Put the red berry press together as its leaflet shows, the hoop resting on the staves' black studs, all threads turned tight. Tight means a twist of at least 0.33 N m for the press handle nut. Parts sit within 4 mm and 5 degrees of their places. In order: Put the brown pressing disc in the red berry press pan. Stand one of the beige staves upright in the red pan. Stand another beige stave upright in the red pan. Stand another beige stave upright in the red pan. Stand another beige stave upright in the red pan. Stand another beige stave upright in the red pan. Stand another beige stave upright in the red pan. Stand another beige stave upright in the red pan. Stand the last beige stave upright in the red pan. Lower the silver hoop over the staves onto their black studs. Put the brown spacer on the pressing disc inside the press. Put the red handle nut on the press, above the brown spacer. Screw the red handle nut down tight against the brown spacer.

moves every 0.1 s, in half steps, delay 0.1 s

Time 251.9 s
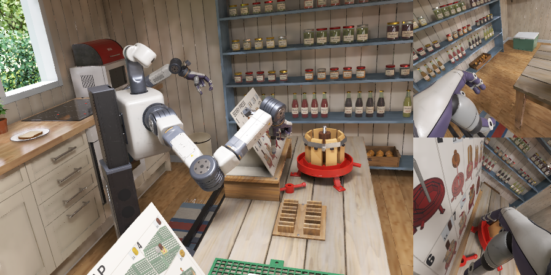C519 R558632583502599511540489591096t515488623i524605625m506606625r490540566l479539559e489628521 L490610762534591475422512438058t514490625i524416625m506417625r490460566l479461560e380604775

R513526498503488490500
R520540498505482485500t500514501i500489500m500489500
R524548497507476479500t500509499i500491499m500488499
R526556498507472479500t500509500i500490500m500488500
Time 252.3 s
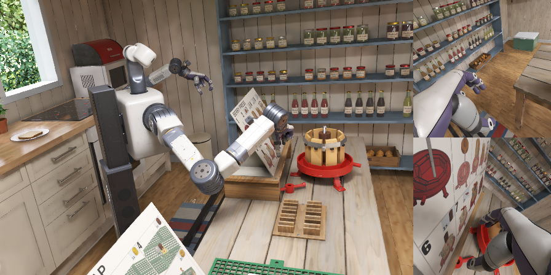C519 R562638582509599514530484594073t515504625i523591626m506594625r490540566l479539559e488632523 L490610762534591475422512438058t514490625i524416625m506417625r490460566l479461560e380604775

R528560496503472478500t500511500i500489500m500488500
R530560497497472478500t500512500i500488500m501488500
R532560500490472480500i500489500m501488500
R529556501483472480500t500507500i500495500m500495500
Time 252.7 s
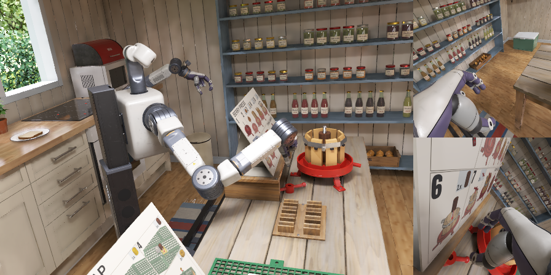C519 R568651582521596518507480598045t515517625i523577626m506578625r490540566l479539559e488639527 L490610762534591475422512438058t514490625i524416625m506417625r490460566l478461560e380604775

R525552500481474481500t500503500i500496500m500496500
R521550500481476481500t500499500i500499500m500499500
R519548500483478482500t500504499i500495499m500496499r500500499
R513544500488480486500t500501500i500499500m500499500r500499500
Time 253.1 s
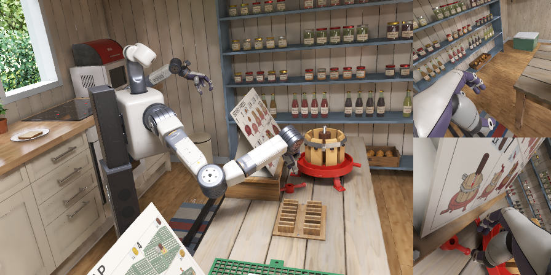C519 R574662582531595510487494599037t515521625i523572626m507572625r490540566l479539559e492640529 L490610762534591475422512438058t514490625i524416625m506417625r490460566l479461560e380604775

R509538499493484489500t500507499i500497500m500498500r500500499l500500499
R503524499496492492500t500499500i500501500m500501500r500500501l501500500
R500510500499498497500t500499500i500501500m500501500
Rl500500501
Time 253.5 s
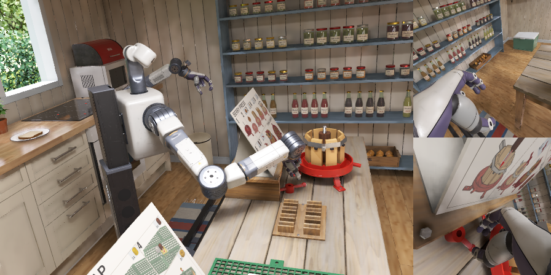C519 R576668581537593508478500597031t515524624i523570625m506571625r490540566l479539559e492642531 L490610762534591475422512438058t514490625i524416625m506417625r490460566l479461560e380604775

hold
R500502500
R504518499500502500500
R511534499500504500500
R513542500500506500500
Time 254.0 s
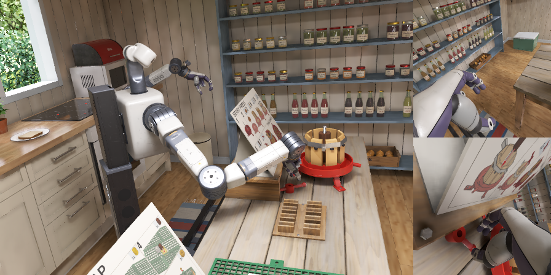C519 R576670582537593508478500598034t515523624i523571625m506572625r490540567l478539560e492642531 L490610762534591475422512438058t514490625i524416625m506417625r490460566l479461560e380604775

R513540500500506500500t500505500i500495500m500496500
R508534501500504500500
R506522500t500505500i500495500m500496500
Rt500504500i500495500m500496500
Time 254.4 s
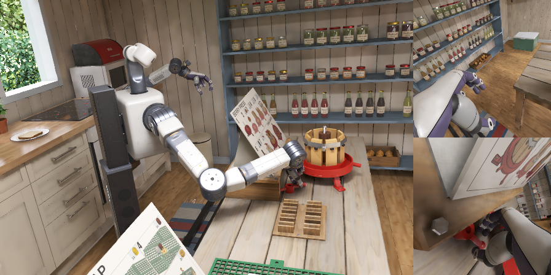C519 R578678582537593507482500598027t515526624i523567625m506569625r490540567l478539560e492645533 L490610762534591475422512438058t514490625i524416625m506417625r490460566l479461560e380604775

R500502500t500504500i500495500m500496500
Rt500504500i500495500m500496500
R500502500t500504500i500495500m500495500
Rt500504500i500495500m500495500
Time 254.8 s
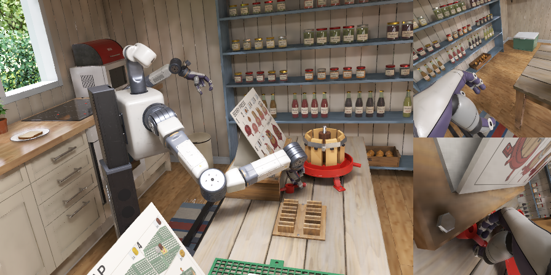C519 R578679581537593507482500598017t515531624i523562625m506564625r490540567l478539560e492646534 L490610762534591475422512438058t514490625i524416625m506417625r490460566l479461560e380604775

R500500500t500504500i500499500m500495500
Rt500504500m500495500
Rt500499500m500495500
Rt500502499i500497499m500499499
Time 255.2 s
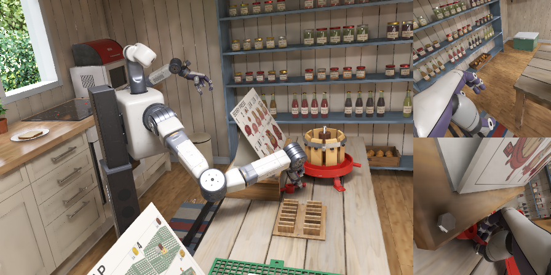C519 R579679581537593507482500598010t515534625i524560626m507559625r490540567l478539560e492646534 L490610762534591475422512438058t514490625i524416625m506417625r490460566l479461560e380604775

Rt500507498i499495499m500498499r500500498l501500499
R501500498t501513496i499493498m499497498r500500497l501500497
R505500491t501513496
R509500484i499493498m499496498r500500497l501500497
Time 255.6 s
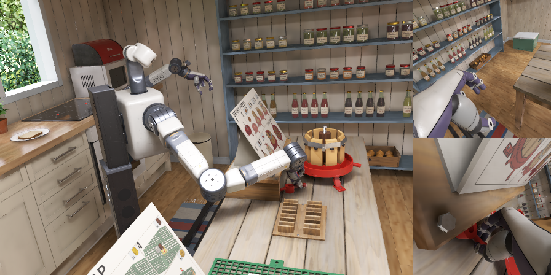C519 R579679581537593507482500598008t515535624i524558626m506557625r490540565l479539559e492646534 L490610762534591475422512438058t514490625i524416625m506417625r490460566l479461560e380604775

R513500479r500500497l501500497
R510500480t501510497m500496498r500500497
R506500487t500509497i498491497r500500497l500500498
Rr500500497l500500498
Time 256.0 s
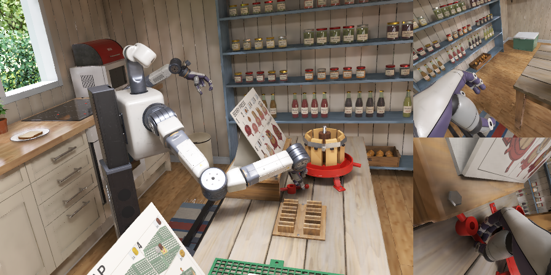C519 R581679578537593507482500598007t516536624i524560626m506557625r490540561l480539555e493645534 L490610762534591475422512438058t514490625i524416625m506417625r490460566l479461560e380604775

R501500498
Ri499491497r500501498l500501498
Rt500507498i499493498m500498499
Rt500503499i500498499m500499499r499500500l500500501
